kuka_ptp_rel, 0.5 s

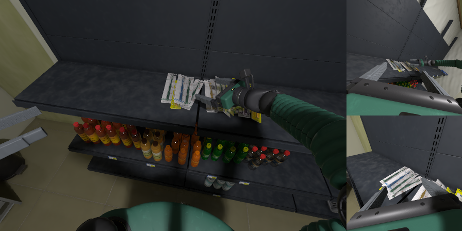R joints 13 12 13 109 83 39 61, 610 -42 116, 63 64 -44, 76 -63 18, 110. L joints -30 -18 -110 111 58 107 74, 270 399 229, 78 -62 -7, -60 -77 21, 110. Torso joints 541. Base. Head 10 51. Camera 106 15 543, 61 11 -78, 18 -98 0

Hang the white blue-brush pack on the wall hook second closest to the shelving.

R: PTP_REL {A1 1.53, A2 14.32, A3 26.05, A4 -12.77, A5 5.63, A6 -39.45, A7 3.05}
L: PTP_REL {A1 0.05, A2 0.05, A3 0.02, A4 0.09, A5 0.00, A6 -0.01, A7 -0.09}
